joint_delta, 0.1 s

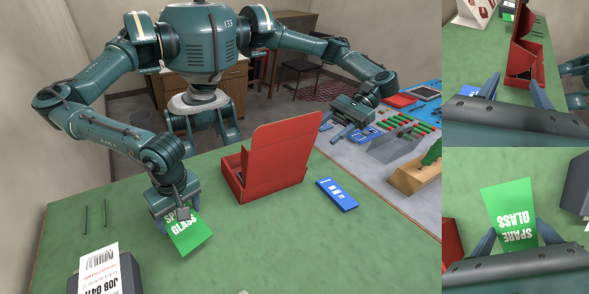R joints 72 46 -78 87 77 -88 26, 514 -263 885, 2 -1 -100, 25 -97 1, 82. L joints 67 59 -70 86 130 -70 -77, 490 204 975, -3 -81 -58, -100 3 0, 62. Torso joints 398. Base. Camera 797 -278 1330, -70 32 -64, 42 91 -1

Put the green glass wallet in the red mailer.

R485550501660497488498497 L500500500500500501500500 B500500500
